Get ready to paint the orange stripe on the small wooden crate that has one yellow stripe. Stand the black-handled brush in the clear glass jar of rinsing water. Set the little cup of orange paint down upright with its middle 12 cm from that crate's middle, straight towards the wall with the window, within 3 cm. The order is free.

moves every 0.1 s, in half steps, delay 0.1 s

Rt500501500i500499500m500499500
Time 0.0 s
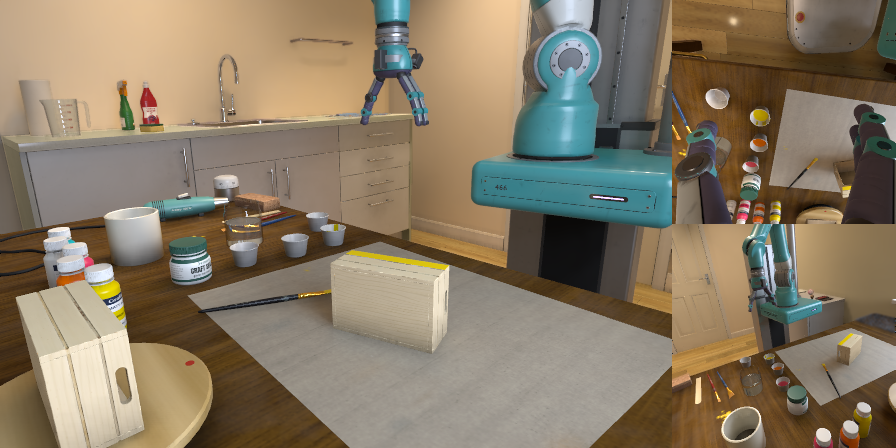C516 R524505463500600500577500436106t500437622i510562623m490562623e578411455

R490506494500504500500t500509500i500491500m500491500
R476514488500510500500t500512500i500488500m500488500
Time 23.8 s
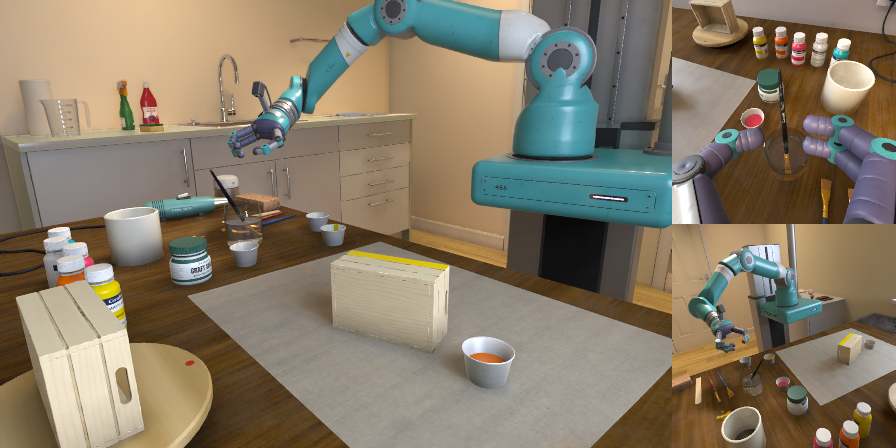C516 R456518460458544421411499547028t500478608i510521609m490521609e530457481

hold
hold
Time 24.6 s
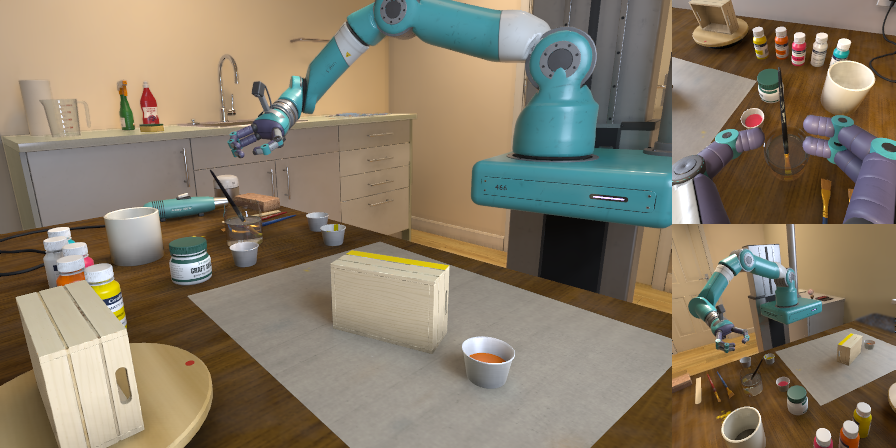C516 R456518460458544421411499546028t500478608i510521609m490521609e530457481

hold
hold
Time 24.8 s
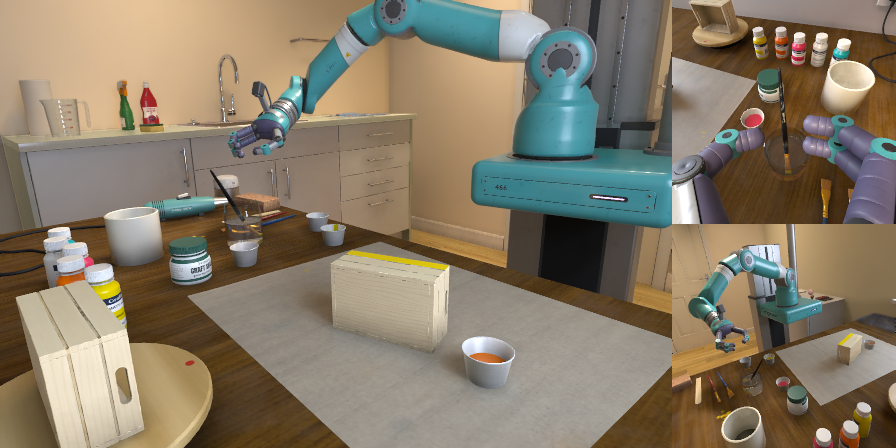C516 R456518460458544421411499546028t500478608i510521609m490521609e530457481

hold
hold
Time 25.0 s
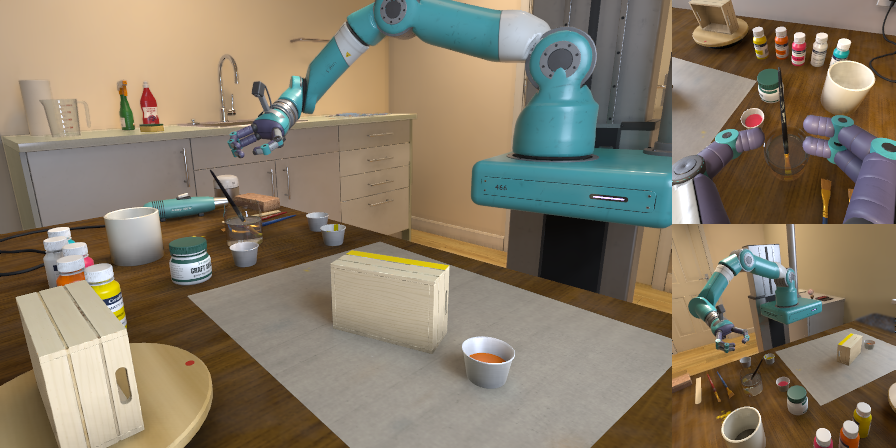C516 R456518460458544421411499546028t500478608i510521609m490521609e530457481

done
